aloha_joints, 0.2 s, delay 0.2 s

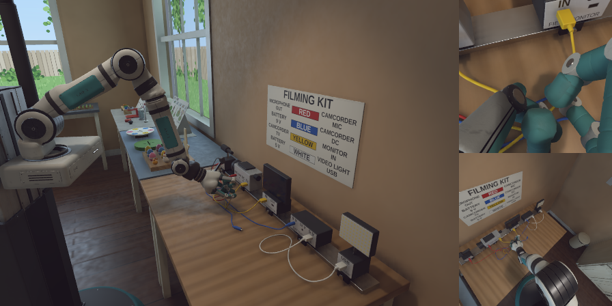R joints -10 53 112 6 -41 142, 708 98 83, 82 7 -56, -40 -63 -67, 28, tips 0 24 109, 26 -8 108, 10 14 146, 16 -19 81, -17 -6 146. Torso joints 738. Base. Camera 625 -966 649, 6 94 -34, 100 -7 -2
[-0.177, 0.922, 1.959, 0.112, -0.716, 2.474, 0.18, 0.000, 0.024, 0.109, 0.026, -0.008, 0.108, 0.010, 0.014, 0.146, 0.016, -0.019, 0.081, -0.017, -0.006, 0.146, 0.738, 0.000, 0.000, 0.000]

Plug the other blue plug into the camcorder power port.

[-0.201, 0.938, 1.967, 0.378, -0.741, 2.407, 0.18, 0.000, 0.028, 0.100, 0.026, -0.008, 0.108, 0.010, 0.014, 0.146, 0.013, -0.017, 0.093, -0.017, -0.006, 0.146, 0.738, 0.000, 0.000, 0.000]
